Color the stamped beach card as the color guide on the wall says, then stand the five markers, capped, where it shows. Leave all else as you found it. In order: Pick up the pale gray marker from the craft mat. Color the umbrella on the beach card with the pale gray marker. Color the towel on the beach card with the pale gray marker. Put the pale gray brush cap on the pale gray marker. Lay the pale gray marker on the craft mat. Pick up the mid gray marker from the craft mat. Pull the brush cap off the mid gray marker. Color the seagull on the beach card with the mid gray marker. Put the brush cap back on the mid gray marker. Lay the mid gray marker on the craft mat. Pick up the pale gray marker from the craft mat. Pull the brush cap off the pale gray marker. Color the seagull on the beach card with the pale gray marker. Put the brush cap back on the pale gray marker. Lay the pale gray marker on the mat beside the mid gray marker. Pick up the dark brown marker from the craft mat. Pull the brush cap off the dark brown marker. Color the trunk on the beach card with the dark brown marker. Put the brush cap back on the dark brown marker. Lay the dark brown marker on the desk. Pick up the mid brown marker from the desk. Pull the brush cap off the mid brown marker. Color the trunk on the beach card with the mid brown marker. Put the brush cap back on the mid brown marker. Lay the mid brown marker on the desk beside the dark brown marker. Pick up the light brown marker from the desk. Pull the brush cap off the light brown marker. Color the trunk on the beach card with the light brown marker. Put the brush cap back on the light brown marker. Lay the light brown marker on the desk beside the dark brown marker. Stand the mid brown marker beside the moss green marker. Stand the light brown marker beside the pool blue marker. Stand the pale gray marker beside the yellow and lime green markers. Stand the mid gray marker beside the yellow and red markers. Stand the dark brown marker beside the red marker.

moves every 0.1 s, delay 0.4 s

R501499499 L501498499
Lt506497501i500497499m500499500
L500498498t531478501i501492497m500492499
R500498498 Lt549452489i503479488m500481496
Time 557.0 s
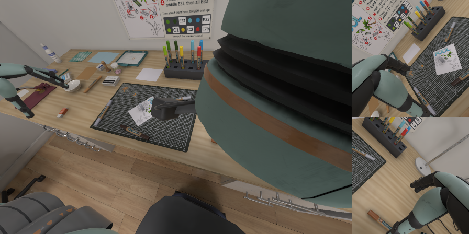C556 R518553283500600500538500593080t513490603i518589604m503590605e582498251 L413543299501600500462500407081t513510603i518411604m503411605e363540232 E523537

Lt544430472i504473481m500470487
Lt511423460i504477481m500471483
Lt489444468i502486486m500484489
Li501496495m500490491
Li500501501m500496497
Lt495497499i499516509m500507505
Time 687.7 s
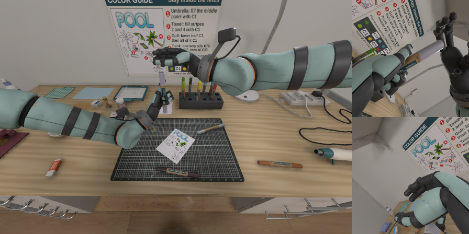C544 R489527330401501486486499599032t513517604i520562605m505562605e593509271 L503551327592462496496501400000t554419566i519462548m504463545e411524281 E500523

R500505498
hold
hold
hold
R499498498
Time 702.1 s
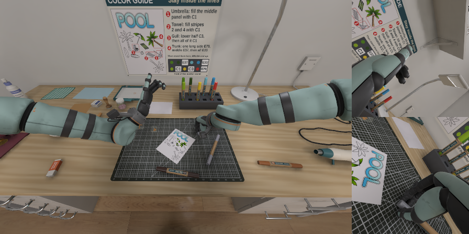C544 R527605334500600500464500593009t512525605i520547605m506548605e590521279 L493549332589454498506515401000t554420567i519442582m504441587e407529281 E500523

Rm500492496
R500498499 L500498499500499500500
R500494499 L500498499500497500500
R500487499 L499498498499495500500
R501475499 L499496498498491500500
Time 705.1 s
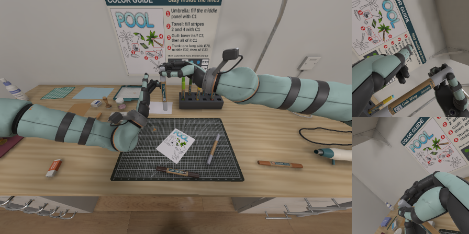C544 R492533329402500482482500598007t512528604i520547605m505547605e601534276 L492548332588456518525511404000t554420567i519442582m504441587e406529280 E500523

L507499496501500500500
L513499494e513501507
L517499493501500501500
L517499492
L514499493
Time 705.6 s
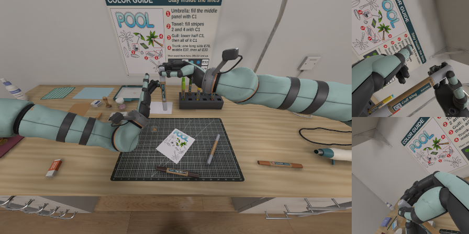C544 R491533329402500482482500598007t512528604i520547605m505547605e601534276 L493548331588456518525511404000t554420567i519442582m504441587e406529280 E500523

L510498495
L507498496
L504499497
hold
hold
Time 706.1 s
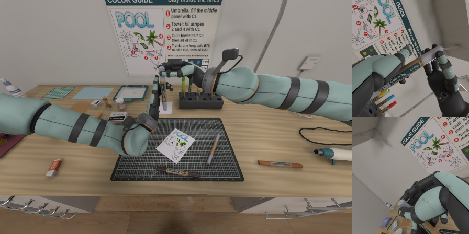C544 R491533329402500482482500598007t512528604i520547605m505547605e601534276 L501548328588457518525512404000t554420567i519442582m504441587e412529283 E500523

Li500505496m500505495
Li500508492m500509491
Li500508492m500508491
L500498499i500506492m500507491
Li500505491m500506491
Li500505491m500506490
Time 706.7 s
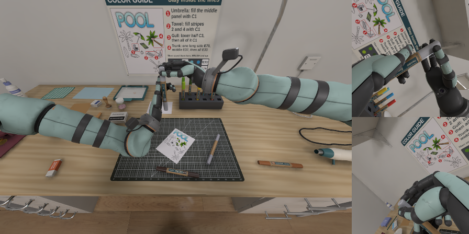C544 R491533329402500482482500598007t512527604i520547605m505547605e601534276 L503548328588457517525512404000t554420567i519443582m504442586e414530284 E500523

Li500504493m500506490
Li500499502m500505490
Li500499500m500502495
Li500501499m500500499
Li500501497m500500497
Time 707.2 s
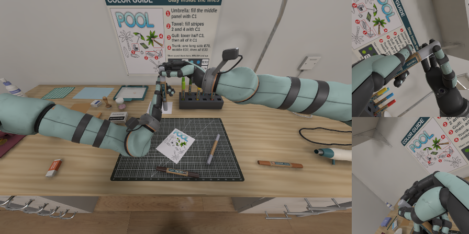C544 R491533329402500482482500598007t512527604i520547605m505547605e601534276 L503548328588457517525512404000t554420567i519453569m504453572e414530284 E500523

Li500502495m500500496
Li500502494m500500494
Li500502493m500500494
Li500501493m500500494
Li500501493m500499493
